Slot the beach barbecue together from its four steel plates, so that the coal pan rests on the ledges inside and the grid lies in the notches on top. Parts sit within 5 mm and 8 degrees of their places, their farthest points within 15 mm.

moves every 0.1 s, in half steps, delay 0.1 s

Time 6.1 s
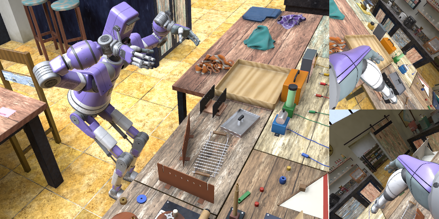C537 R470662558597526504507488401096t515488623i521606624m504606625r487607622e356674555 L517705679529542414412476459096t515512623i521394624m504394625r487393622e470734761

hold
B501498500
B504494499
B508489497
B512483495
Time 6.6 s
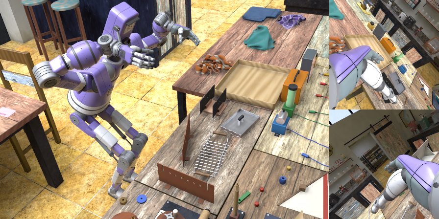C537 R470662555597526503507487401096t515488623i521606624m504606625r487607622e356674552 L517705676528541413412476460096t515512623i521394624m504394625r487393622e470734758

B516477494
B519472493
B522468492
B524465491
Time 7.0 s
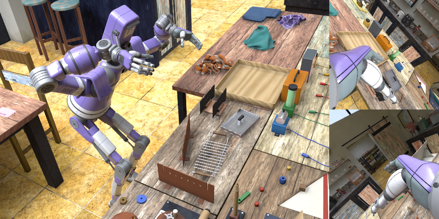C537 R470662543597526502505487401096t515488623i521606624m504606625r487607622e356674544 L519705663527541413411476461096t515512623i521394624m504394625r487393622e473734748

B525464491
B527462490
B527462490
B526462490
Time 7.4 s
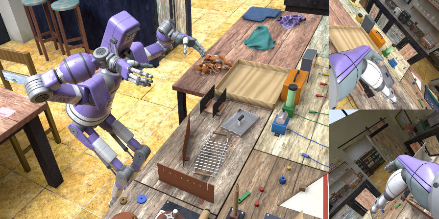C537 R470662522597526499502487401096t515488623i521606624m504606625r487607622e355674527 L522705641524541412410476463096t515512623i521394624m504394625r487393622e478734728

B524464491
B523467491
B520471492
B517475494
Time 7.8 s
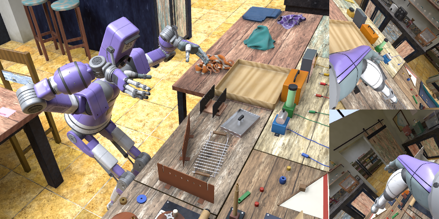C537 R468662500597526496499488401096t515488623i521606624m504606625r487607622e354674506 L524705618522542412409476466096t515512623i521394624m504394625r487393622e483734703

B514479495
B511485496
B507491497
hold
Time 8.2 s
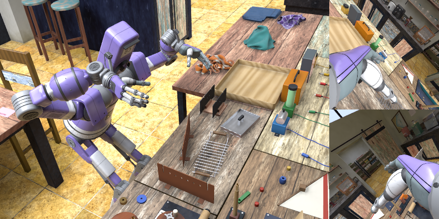C537 R467662491596526495498488401096t515488623i521606624m504606625r487607622e353674498 L525705608521542412409476467096t515512623i521394624m504394625r487393622e485734694

hold
hold
hold
hold
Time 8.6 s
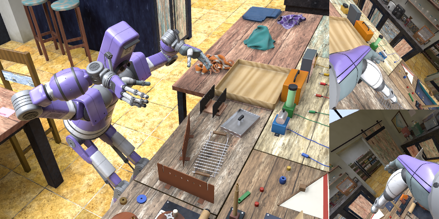C537 R467662491597526495498487401096t515488623i521606624m504606625r487607622e353674498 L525705608521541411409476467096t515512623i521394624m504394625r487393622e485734694

E504503
E524516
E554535
E582553
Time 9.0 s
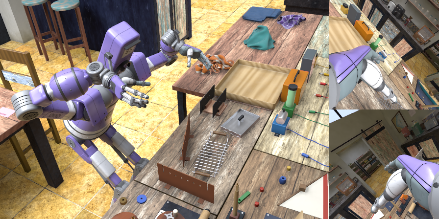C537 R467662491597526495498487401096t515488623i521606624m504606625r487607622e353674498 L525705608521541411409476467096t515512623i521394624m504394625r487393622e485734694

E593560
E581553
E552534
hold
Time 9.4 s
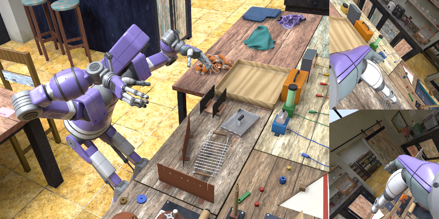C537 R468662491596526495498487401096t515488623i521606624m504606625r487607622e353674498 L525705608521541411409476467096t515512623i521394624m504394625r487393622e485734694

hold
hold
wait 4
Lr500504501
Li501500500m501500500r500524499
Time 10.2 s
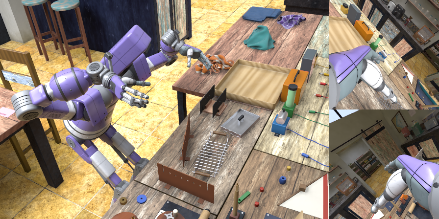C537 R467662491596526495498488401096t515488623i521606624m504606625r487607622e353674498 L525705608521541411409476467096t515512623i521394624m504394625r487393622e485734694

Li502500500m502500500r501557481
Li502500500r502559455
Lr503536450
hold
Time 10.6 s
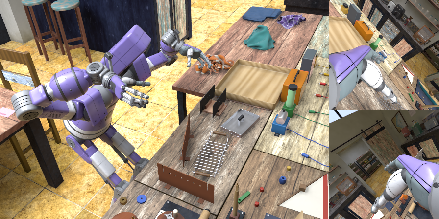C537 R467662491596526495498488401096t515488623i521606624m504606625r487607622e353674498 L525705608521541411409476467096t515512623i523395624m506394625r488451601e485734694

Lr501500486
hold
hold
Rr500497501
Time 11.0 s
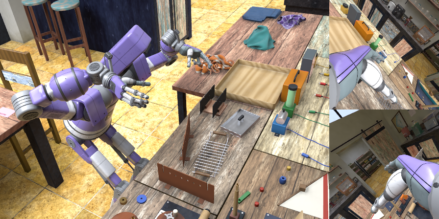C537 R467662491596526495498488401096t515488623i521606624m504606625r487607622e353674498 L525705608521541411409476467096t515512623i523394624m506394625r490460567e485734694

Ri501500500m501500500r500476499
Ri502500500m502500500r501442481
Ri502500500r502441455
Rr503464450
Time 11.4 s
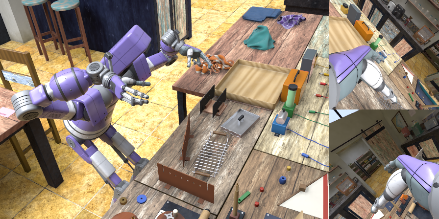C537 R467662491596526495498488401096t515488623i523605624m505606625r488560612e353674498 L525705608521541411409476467096t515512623i523394624m506394625r490460567e485734694

hold
Rr501500486
hold
hold
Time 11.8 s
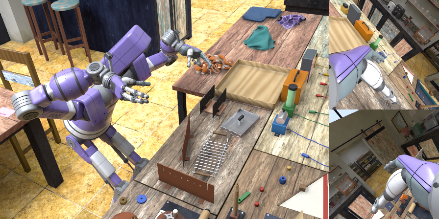C537 R467662491596526495498488401096t515488623i523606624m506606625r490540567e353674498 L525705608521541411409476467096t515512623i523394624m506394625r490460567e485734694

R500502500502498500500
R498504502506496499500
R499506504512494498500e493508497
R498508509517490494500e489510498
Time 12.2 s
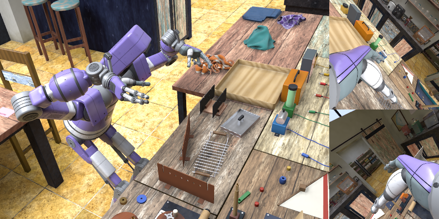C537 R467663492597525498501492400096t515488623i523606624m506606625r490540567e352675498 L525705608521542411409476467096t515512623i523394624m506394625r490460567e485734694

R498510511525486493500e485516495
R497514515531482491500e482524492
R496512519538478488500e481530490
R493508526544474485500e479536488
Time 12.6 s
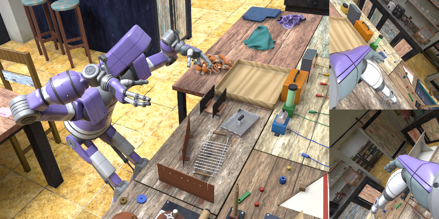C537 R467665495597517515513512402096t515488623i523606624m506606625r490540567e349680496 L525705608521542411409476467096t515512623i523394624m506394625r490460567e485734694

R492500532549470482500e479538488
R489492537554466476500e481544486
R486482542560464473500e482548483
R480470543565462470500e486552481
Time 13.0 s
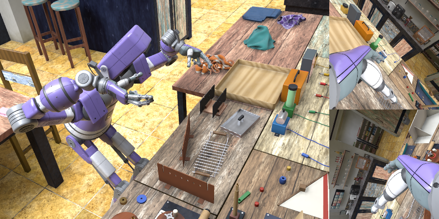C537 R465663502593496536535539415096t515488623i523606624m506606625r490540567e346686494 L525705608521541411409476467096t515512623i523394624m506394625r490460567e485734694

R474454542572456464500e489558478
R466442534577454459500e493562477
R458430523585452456500e501564475
R449422509589452455500e508568472
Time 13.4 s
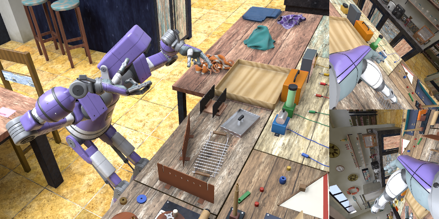C537 R458651511573450547568560458096t515488623i523606624m506606625r490540567e343697490 L525705608521541411409476467096t515512623i523394624m506394625r490460567e485734694

R443418490595450454500e514570470
R440420468600448452500e526566470
R445430444603448456500
R455446422608448461500
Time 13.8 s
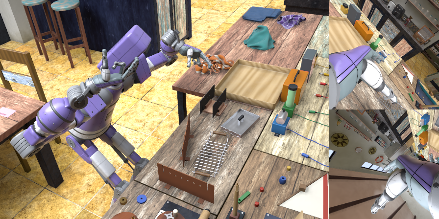C537 R444631504532406509589534531096t515488623i523606624m506606625r490540567e348713483 L525705608521541411409476467096t515512623i523394624m506394625r490460567e485734694

R472468406611448466500e553556471 Le500498500
R495492397611452473500e561550469
R520514390610458481500e572540471
R542538379605472492500e570532475
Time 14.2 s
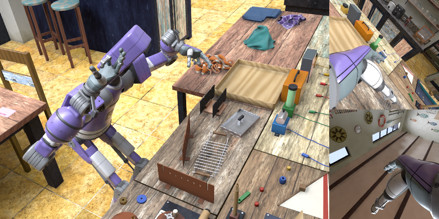C537 R441629481522419445573476564096t515488623i523606624m506606625r490540567e360723477 L525705608521542411409476467096t515512623i523394624m506394625r490460567e485734694

R558560369595488507500e569526479
R568584367585504525500e568518484
R577606371575512546500e573512487
R581624399562508563500e574504491
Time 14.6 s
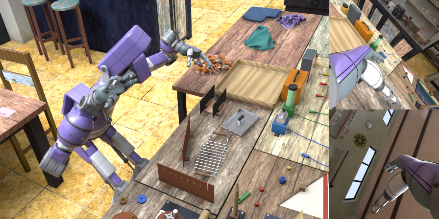C537 R455647453530470409578453541096t515488623i523606624m506606625r490540567e375727474 L525705608521542411409476467096t515512623i523394624m506394625r490460567e485734694

R588638433552496575500e572504493
R585638476542482581500e567496496
R585636515530466586500e571492499
R574622550522450583500e568490502
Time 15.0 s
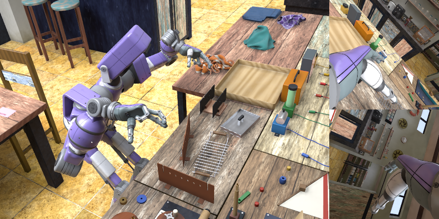C537 R474677446542518411591490541096t515488623i523606624m506606625r490540567e389727473 L525705608521542411409476467096t515512623i523394624m506394625r490460567e485734694

R563610579514436579500e573484505
R555596599511426573500
R563594616512420567500
R578594619520432557500e586478521
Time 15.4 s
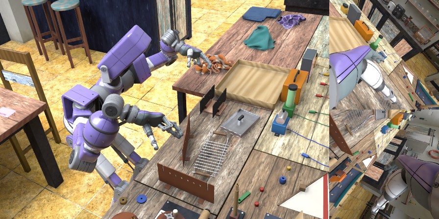C537 R487699467561553442554526580096t515488623i523606624m506606625r490540567e405724475 L525705608521542411409476467096t515512623i523394624m506394625r490460567e485734694

R589592604528460545500e579482524
R587586582528486537500e571484526
R577580568523500534500e563488528
R565574556516508529500e554486525
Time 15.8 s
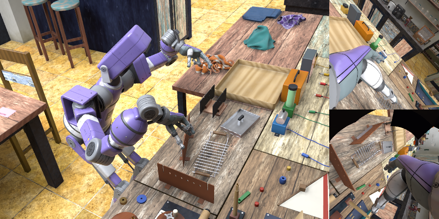C537 R504718486551578464532522592096t515488623i523606624m506606625r490540567e420720480 L525705608521542411409476467096t515512623i523394624m506394625r490460567e485734694

R556570552512510526500e548488525
R546562544509510523500e542492524
R539554539506510521500e538494525
R531548532506510519500e531494522
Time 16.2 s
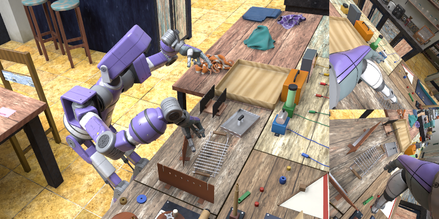C537 R513731494535588467534521592096t515488623i523606624m506606625r490540567e427718484 L525705608521542411409476467096t515512623i523394624m506394625r490460567e485734694

R526542527503508516500e526490519
R518532519500506512500e522492516
R513524516500506508500e519494512
R511520512499506506500e512500510
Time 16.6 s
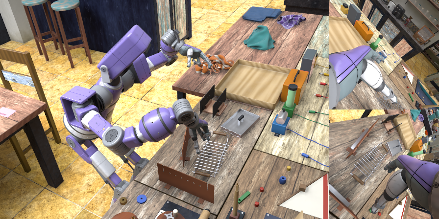C537 R518739500522591466537524590096t515488623i523606624m506606625r490540567e434716489 L525705608521542411409476467096t515512623i523394624m506394625r490460567e485734694

R508514507501504504500e509498506
hold
hold
R500498500500500500500
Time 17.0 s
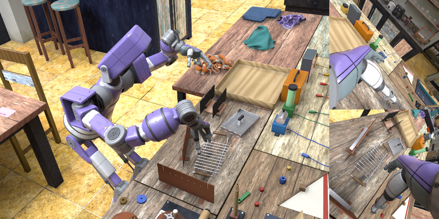C537 R518741501520592466538525589096t515488623i523606624m506606625r490540567e435716490 L525705608521542411409476467096t515512623i523394624m506394625r490460567e485734694

hold
R500500500
R498502500t500505501i500492501m500495500 Lt500495501i500508501m500505500
R498508500t500510501i500486501m500489500 L502500498502504500500t500490501i500514501m500511500
R500522500t500511501i500486500m500488500 L503500495504510501500t500489501i501514500m500512500
R500542500t500513500i501489500m500488500 L509498492509518504500t500487500i501511500m500512500
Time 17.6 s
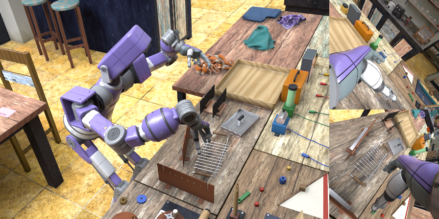C537 R518742501520592466538525589086t515495624i523594625m506598625r490540567e435717489 L525705608519542411408476469086t515505624i523406626m506402625r490460567e485734694

R500562500t500512500i501488500m500488500 L512498487511524506500t500488500i500512500m500512500
R500576500t500512500i500494500m500488500 L515496483515530505500t500488500i500506500m500512500
R500584500t500506500i500495500m500489500 L514498481517534505500t500494500i500505500m500510500
R500588500t500504500i500496500m500495500 L514498481519536504500t500496500i500504500m500505500
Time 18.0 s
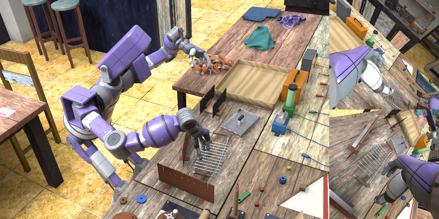C537 R518753501520592466538525589060t515508624i524582625m506585625r490540567e434723488 L526705605505549413405475481060t515492624i524418625m506415625r490460567e484728695

R500584500t500504500m500497500e489538496 L514498481519536502500t500496500m500503500
R500574500t500504500e491530498 L516498480519536502500t500496500
R498554500t500505500i500497500m500496500r500500499 L516498480516536501500t500495500i500503500m500504500r500500499
R498536500t500501500i499500500m501500500 L514500479516536499500t500499500i500501500m501501500
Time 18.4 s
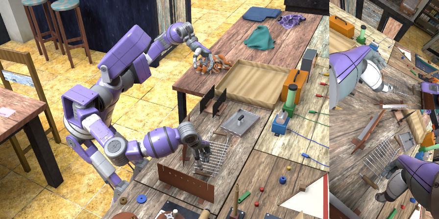C537 R518770501520592466538525589050t515514624i524579625m506579625r490540567e431731487 L528705602482561423404474502050t515486624i524422625m506421625r490460567e480708697

R500518500 L514508477518536496500i500499500
Ri500501500 L514518477520536496500i500499500
L514528477518536496500m500499500
L514534479517536494500
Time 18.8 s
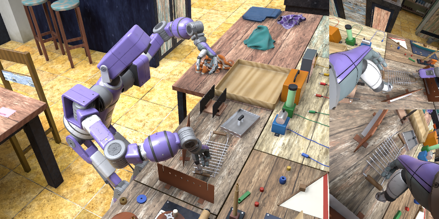C537 R518775501520592466538525589048t515515624i523578625m507579625r491540566e431734487 L531708597462571441407473526048t515485624i524422625m507422625r490460566e482690688

L512538479517534494500
L512538477517534492500
L512538477516536490500
L512538477516536490500
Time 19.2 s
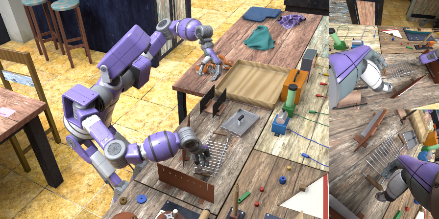C537 R518775501520592466538525589048t515515624i524578625m507579625r491540566e431734487 L533716593453579460415472545048t515485624i524422625m507422625r490460566e488685680

L510540478516536490500
L510540478514536489500
L510540478514536487500
L510538478514536487500
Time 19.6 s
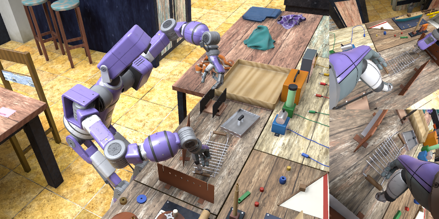C537 R518775501520592466538525589048t515515624i524578625m507579625r491540566e431734487 L535723590451585480426472561048t515485624i524422625m507422625r490460566e493683672

L510538478514534487500
L508538478511534485500
L508540478511536485500
L508538478509536484500
